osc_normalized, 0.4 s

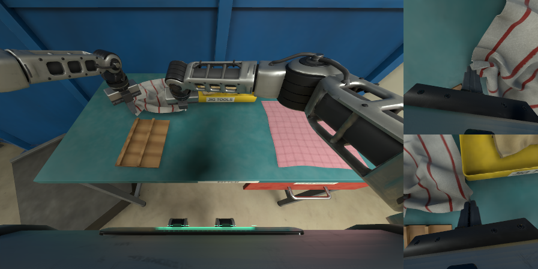R 536 72 904, 43 5 -90, 11 -99 0, 2. L 539 300 874, -2 2 -100, 65 -76 -3, 0. Base. Head 0 55. Camera 111 0 1298, 57 0 -82, 0 -100 0

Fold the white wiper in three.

[-0.027, -0.034, 0.001, 0.000, 0.004, -0.027, 1.00, 0.000, 0.000, 0.000, 0.000, 0.000, 0.000, 1.00, 0.000, 0.000, 0.000, 0.000, 0.000]
